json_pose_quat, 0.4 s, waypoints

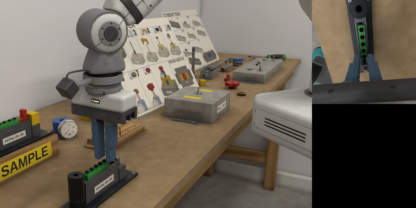R 51 635 73, 3 -1 -100, 82 57 2, 14. Camera -588 860 362, 85 -44 -28, -46 -89 0
{"arm": {"position": [0.051, 0.635, 0.073], "rotation": [0.014, 0.462, 0.887, 0.004], "gripper": 0.014}}

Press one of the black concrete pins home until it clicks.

{"arm": {"position": [0.053, 0.634, 0.078], "rotation": [0.002, 0.462, 0.887, 0.000], "gripper": 0.000}}
